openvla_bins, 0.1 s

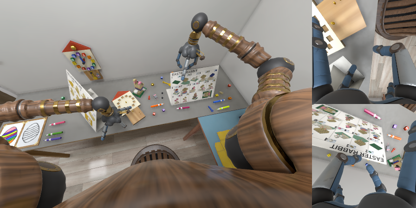R 214 -281 787, -4 51 86, -97 -23 9, 28, tips 0 -24 179, 146 0 157, 0 24 178, -140 0 163. L -284 139 786, 0 49 87, 84 47 -27, 80, tips 0 49 179, 143 0 160, 0 -50 179, -146 0 158. Base. Camera 857, 0 -49 -87

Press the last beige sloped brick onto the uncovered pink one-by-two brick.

148 129 130 128 123 122 37 128 128 128 128 128 128 128 128 128 129 128 129 128 128 128 128 128 128 103 128 128 128 128 128 128 128 128 128 128 128 128 128 128 128
